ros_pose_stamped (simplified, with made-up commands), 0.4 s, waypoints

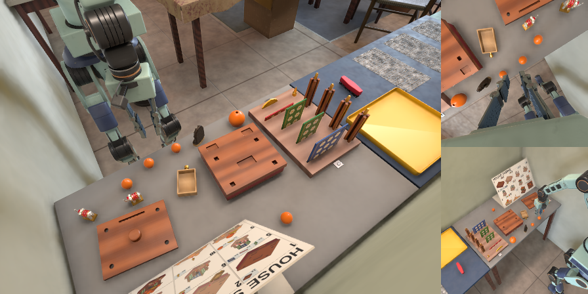R 511 -9 118, 5 -3 -100, -32 -95 1, 29. Base. Camera 992 -59 629, -51 29 -81, 54 84 -4
pose: {position: {x: 0.5112, y: -0.0093, z: 0.1176}, orientation: {x: 0.987, y: -0.160, z: 0.026, w: 0.010}}
gripper: {position: 0.0291}
base: {forward: 0.0000, left: 0.0000, turn_left: 0.000}

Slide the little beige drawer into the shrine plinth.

pose: {position: {x: 0.5921, y: 0.0427, z: 0.0317}, orientation: {x: 0.973, y: -0.225, z: 0.041, w: 0.010}}
